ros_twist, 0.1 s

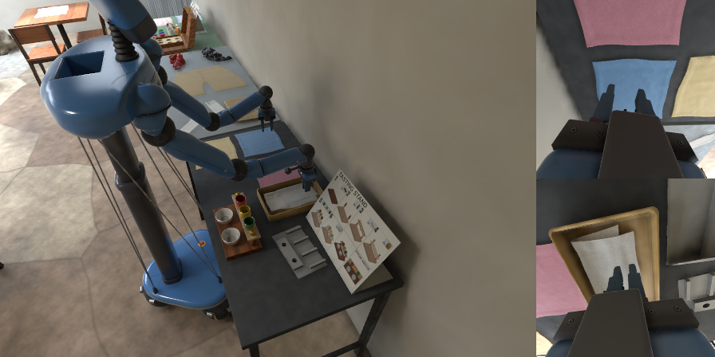R 659 -179 912, 5 0 -100, 5 -100 0, 14. L 600 280 977, 0 0 -100, -98 18 0, 39. Base. Camera 191 -1201 2015, 19 71 -68, 96 -29 -3

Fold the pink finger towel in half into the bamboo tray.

right_twist: {linear: {x: -0.010, y: 0.030, z: -0.004}, angular: {x: 0.00, y: 0.00, z: 0.26}}
right_gripper: {position: 0.014}
left_twist: {linear: {x: -0.005, y: -0.022, z: -0.013}, angular: {x: 0.00, y: 0.00, z: 0.00}}
left_gripper: {position: 0.039}
cmd_vel: {linear: {x: 0.000, y: 0.000}, angular: {z: 0.00}}
